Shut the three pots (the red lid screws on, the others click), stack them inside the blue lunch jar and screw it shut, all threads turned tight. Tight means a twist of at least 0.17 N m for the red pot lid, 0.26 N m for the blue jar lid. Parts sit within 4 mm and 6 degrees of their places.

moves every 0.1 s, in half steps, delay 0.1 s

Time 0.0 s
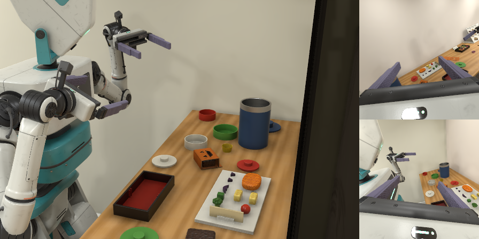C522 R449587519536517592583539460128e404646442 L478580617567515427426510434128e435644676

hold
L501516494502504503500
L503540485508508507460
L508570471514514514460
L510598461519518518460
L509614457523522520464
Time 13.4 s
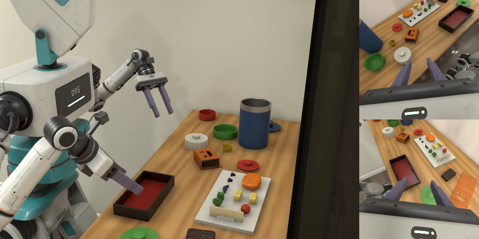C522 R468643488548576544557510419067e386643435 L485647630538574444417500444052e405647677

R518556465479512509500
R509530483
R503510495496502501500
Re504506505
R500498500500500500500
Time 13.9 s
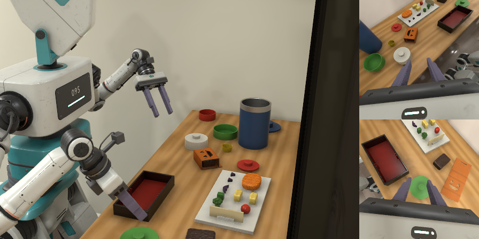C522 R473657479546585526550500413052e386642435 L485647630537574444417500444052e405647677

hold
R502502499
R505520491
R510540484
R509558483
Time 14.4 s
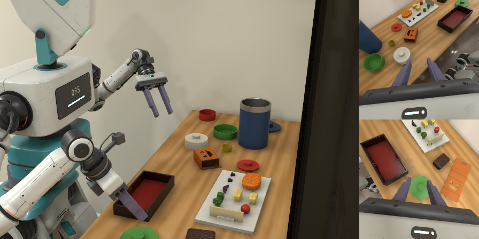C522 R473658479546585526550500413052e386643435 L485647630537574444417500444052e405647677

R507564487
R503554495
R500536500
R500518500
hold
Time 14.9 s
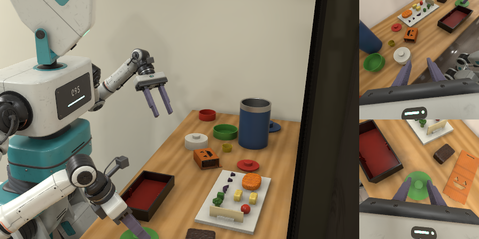C522 R475672476546585526550500413052e379647438 L485647630537574444417500444052e405647677

hold
R500498500500500500460
R500500500500500500460
R500500500500500500460
hold
R500500500500500500460
hold
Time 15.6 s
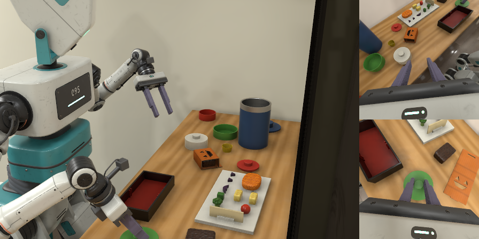C522 R475673476546585526550500413030e379647438 L485647630537574444417500444052e405647677

hold
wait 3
R500478500
R500454500500502500500
R500424497500510500500e537482489
R501406494500522500500e548478487
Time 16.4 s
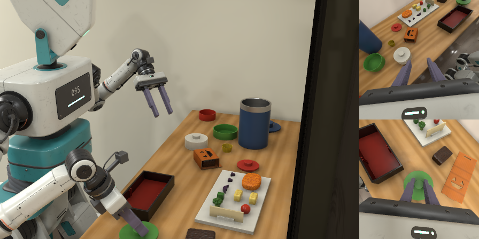C522 R475666476546585525548500412029e381645437 L485647630537574444417500444052e405647677

R500424487500550500500
R501456479500574500500e532470485
R500484477500586500500e531452478
R497498477500588500500e544446478
R494504477502588499500e559456491 L500502500
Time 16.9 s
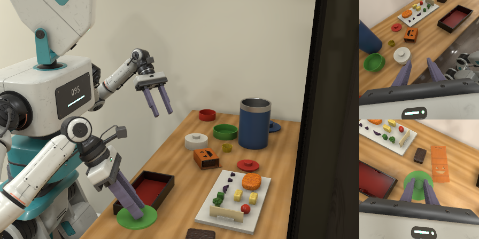C522 R475652471553585495491499400029e391637433 L485647630537574444417500444052e405647677

R491506476503584500500e571464502
R492506481503570500500e563466506
R493504488500552500500e548456500
R495502494500528500500e525464496
Re506486498
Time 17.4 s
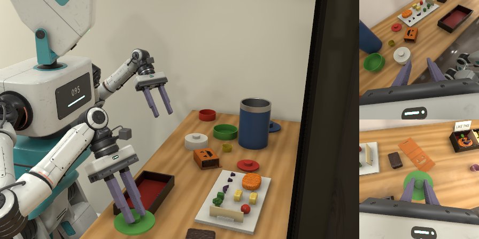C522 R473653466540584464434500425029e407626432 L485647630537574444417500444052e405647677

hold
hold
hold
B500500504
B500500512
B500500520
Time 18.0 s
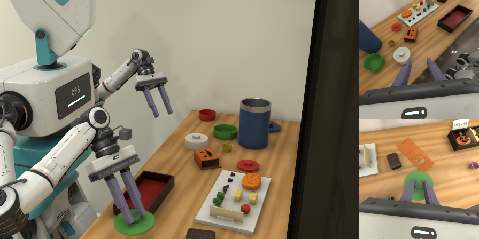C522 R473654466540585465433500425029e408624432 L484647630537574444417500444052e404647677

B500500528
R501500502 L498500501 B500500536
B500500544
B500500550
B500500556
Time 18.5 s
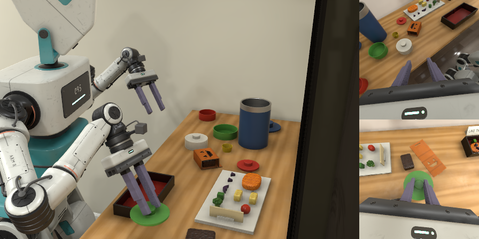C522 R484654478543585470443500418029e424624435 L475647641544574449424500435052e390647678

B500500562
R501500502 L500500503 B500500568
B500500572
B500500576
B500500579
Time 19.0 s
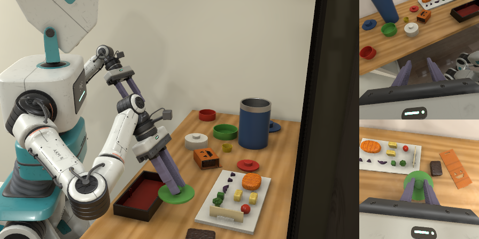C522 R501654504549585481464500407029e453624449 L453647661555574461442500418052e362647676

B500500581
B500500582
B500500582
B500500581
B500500580
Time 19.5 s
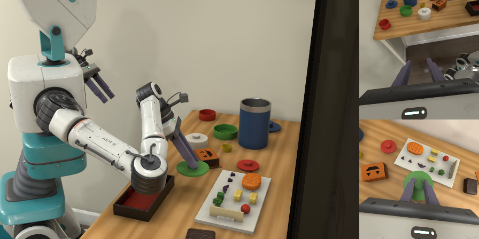C522 R513654543553585497494500400030e484624475 L419647678564574480470500405052e328647664

B500500579
B500500576
B500500571
B500500566
B500500562
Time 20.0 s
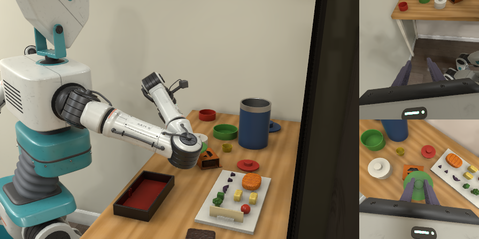C522 R513654581551585512523500403030e505624508 L384647683567574499499500400052e301647643

B500500556
L502500499 B500500549
B500500542
B500500535
R500500497 B500500528
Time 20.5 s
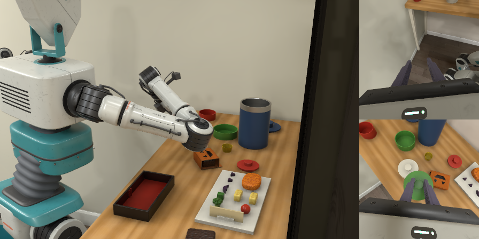C522 R506654606548585523543500410030e513624533 L360647680566574513519500402052e286647624

B500500519
L501500502 B500500511
R502500499 L503500500 B502500504
B511500500
B525500499
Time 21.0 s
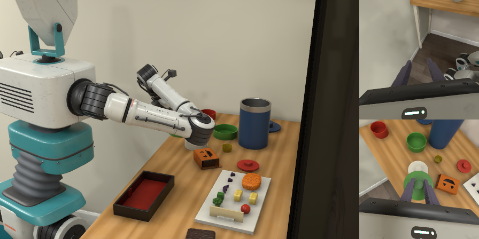C522 R503654614546585526549500413030e515624541 L352647678565574517525500403052e282647618

R502502503 B539500500
B550500500
B557500500
B559500500
B557500500
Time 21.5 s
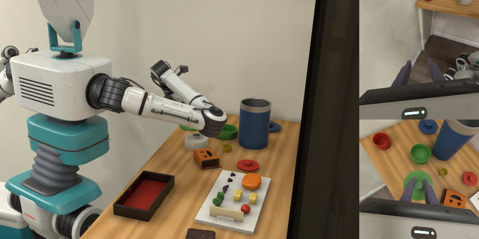C522 R516654631546585526548500413030e527624559 L365647696565574517525500403052e295647636

B552500500
B543500500
B530500500
B516500500
hold
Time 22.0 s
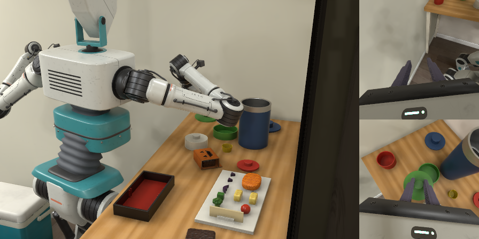C522 R532654653546585525548500412030e542624580 L381647718565574517525500403052e310647657

hold
hold
hold
hold
hold
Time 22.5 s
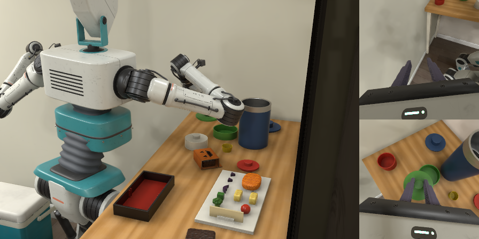C522 R532654653546585526548500413030e543624580 L381647718565574517525500403052e310647658

R520506497e506486475
R543512494e508472453
R561520490e506474439
R568526489
R562536492
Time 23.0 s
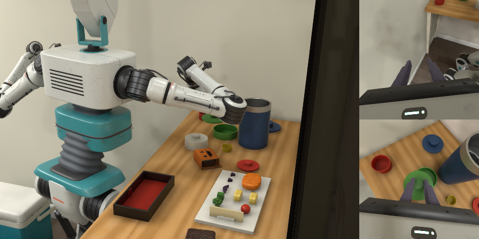C522 R540656652546585525548500412030e544620572 L381647718565574517525500403052e310647658

R549540494
R528538496
R509532498
R499528498
R496526498
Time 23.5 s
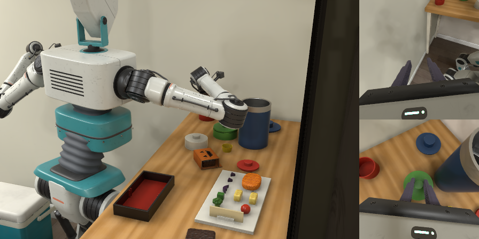C522 R551666651546585526548500413030e543620563 L381647718565574517525500403052e310647658

R495534497
R495542497
R493544495
hold
hold
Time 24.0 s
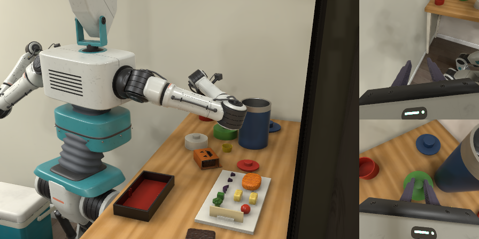C522 R551667651549583528548501412030e543621562 L380647718565574517525500403052e310647658

R498522497497500505500
R500504500
R500500500498500504500
R500498500498500501522
hold
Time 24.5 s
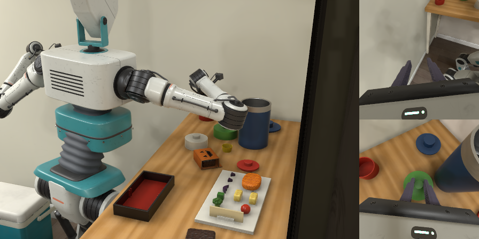C522 R551667651548584527548501412030e543621562 L381647718565574517525500403052e310647658

hold
R498500501
hold
hold
R500500500
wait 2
R500482500
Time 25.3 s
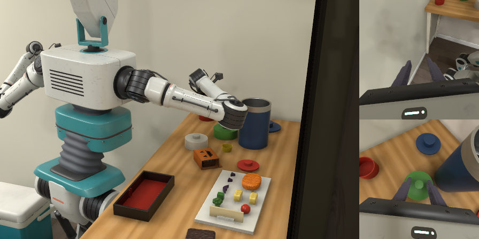C522 R551666651548584526548500412052e543621563 L381647718565574517525500403052e310647658

R500462497500498500500
R494442482496494501500
R486432460490488503500
R477450426481478505500
R472480397475468507500
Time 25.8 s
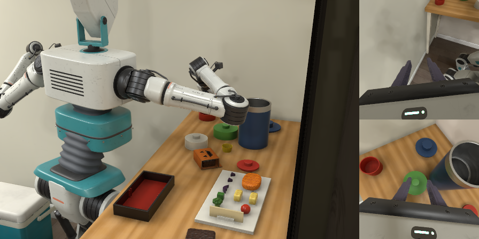C522 R549653645545586526554496416052e544616561 L381647718565574517525500403052e310647658

R475500382472460510500
R485510379469454512500
R501514379467450513500
R515514381468446515500e416416398
R526514382471444518500e419434421
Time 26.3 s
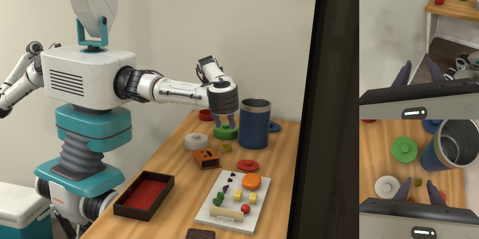C522 R545654613528595515584484448052e531595530 L381647718565574517525500403052e310647658

R535512386475442520500e432456444
R540512389478442520500
R540512396479442519500
R534510414484452518500
R526508439488466514500
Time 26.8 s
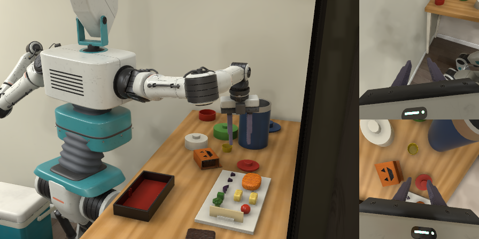C522 R555657583505600504600495501052e515583516 L381647718565574517525500403052e310647658

R514504466492480506500
hold
hold
hold
R511522504
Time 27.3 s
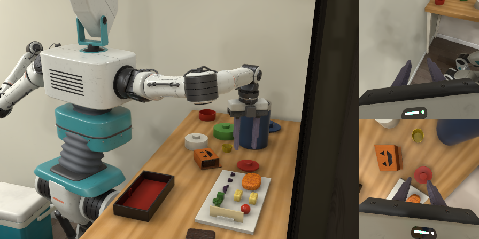C522 R558658577500600500599500513052e515583516 L381647718565574517525500403052e310647658

R520544509
R520560509
R515564506
R507554502
R501536502
